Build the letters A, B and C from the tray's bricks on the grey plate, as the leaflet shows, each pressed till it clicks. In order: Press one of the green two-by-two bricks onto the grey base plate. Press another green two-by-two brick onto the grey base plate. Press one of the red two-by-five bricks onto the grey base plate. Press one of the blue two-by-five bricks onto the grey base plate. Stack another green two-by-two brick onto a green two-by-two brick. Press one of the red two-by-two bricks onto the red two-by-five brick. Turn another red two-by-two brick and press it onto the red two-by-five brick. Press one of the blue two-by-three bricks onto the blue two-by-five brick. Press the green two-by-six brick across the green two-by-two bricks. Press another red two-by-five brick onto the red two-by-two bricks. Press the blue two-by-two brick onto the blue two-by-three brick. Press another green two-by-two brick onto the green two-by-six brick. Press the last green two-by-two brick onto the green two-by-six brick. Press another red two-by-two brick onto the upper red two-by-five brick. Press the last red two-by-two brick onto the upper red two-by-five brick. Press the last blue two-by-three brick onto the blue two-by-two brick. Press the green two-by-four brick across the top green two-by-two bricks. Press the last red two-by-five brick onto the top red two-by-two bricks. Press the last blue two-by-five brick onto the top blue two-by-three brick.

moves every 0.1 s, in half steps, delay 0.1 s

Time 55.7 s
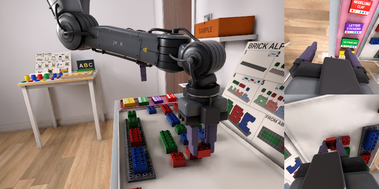C516 R529563344500600500401500484030e455489386 L498548490500600500501500400094e413492522

R423492565
R421504569500502502500
R421506569
R421504569502502500500
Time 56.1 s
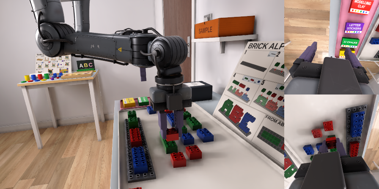C516 R513561358500600499401500486030e435493393 L498548490500600500501500400094e413492522

R421504569
R421506569500502500500
R425508563
R443512549
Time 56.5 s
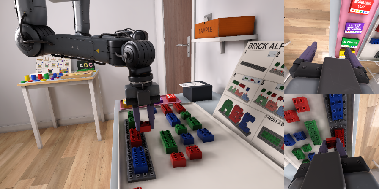C516 R497562372500600500401500487030e415492400 L498548490500600500501500400094e413492522

R465514532
R486510516
hold
hold
